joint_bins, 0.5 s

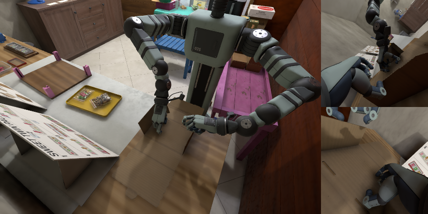R joints 102 17 61 98 39 26 -20, 541 1 801, 0 21 -98, 99 16 4, 28, tips 13 12 90, 13 68 92, 5 36 62, -8 34 56. L joints 74 53 101 89 32 -31 -118, 538 114 881, 14 -49 -86, -22 83 -51, 25, tips 14 -14 90, 13 -67 91, 5 -37 62, -8 -34 56. Torso joints 650. Base. Camera 911 187 1380, -60 -33 -73, -51 86 3

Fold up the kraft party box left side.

128 128 128 130 128 130 129 97 130 128 129 128 128 128 128 128 128 128 128 128 127 109 120 138 121 167 141 99 127 128 128 128 128 128 128 128 128 128 128 128 129 128 128 128
